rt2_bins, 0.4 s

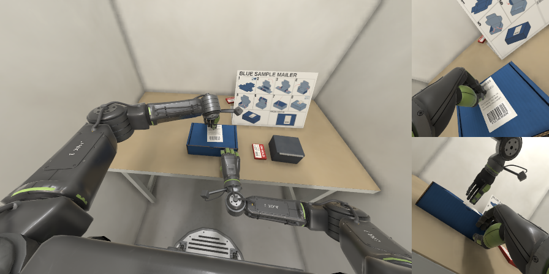R 457 -30 44, 76 10 -65, 64 8 76, 16, tips 15 31 124, 21 62 125, 4 62 125, -12 63 122, -28 65 109. L 590 25 104, -1 0 -100, -100 0 1, 0, tips 13 -43 124, 21 -49 125, 4 -50 124, -13 -51 122, -28 -53 109. Base. Head 7 49. Camera 100 9 583, 65 8 -75, 12 -99 0

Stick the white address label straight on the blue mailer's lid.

0 128 128 128 128 128 128 210 128 128 128 128 128 128 129 128 128 128 128 128 128 128 128 142 139 114 128 128 128 255 127 133 130 128 125 129 129 127 129 128 128 128 128 128 128 128 128 128 128 128
